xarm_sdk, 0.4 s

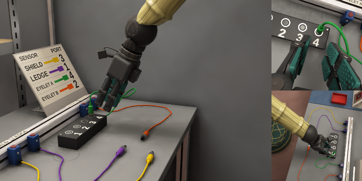R 839 -231 91, 43 7 -90, 12 -99 -1, 34. Camera 364 501 375, 45 -85 -28, -89 -46 0
arm.set_servo_cartesian([839.3, -230.7, 90.8, -179.1, -26.0, 6.5])
arm.set_gripper_position(257)

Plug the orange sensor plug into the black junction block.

arm.set_servo_cartesian([776.0, -245.7, 113.0, -160.5, -17.8, -10.5])
